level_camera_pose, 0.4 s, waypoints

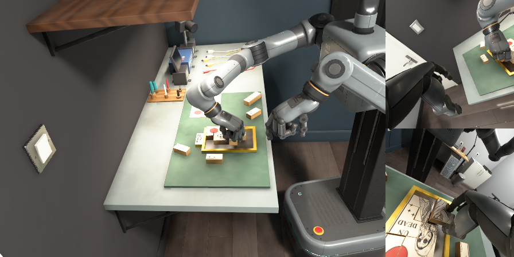R 61 768 932, 2 100 1, 92 -1 -39, 12, tips 17 26 123, 25 65 125, 6 45 64, -14 42 57. L 191 577 700, 1 100 0, 99 -1 12, 46, tips 17 -4 124, 27 -89 125, 6 -43 75, -13 -40 66. Camera 827, -7 60 80, 99 12 0
R515692483502600501592499461012t500500500i500500500m500500500r500500500 L548644425501600500599499512046t500500500i500500500m500500500r500500500

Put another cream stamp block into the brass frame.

R515694484502600501592499462000t504521494i498479492r500499500 Li499500500m500499499r500499499
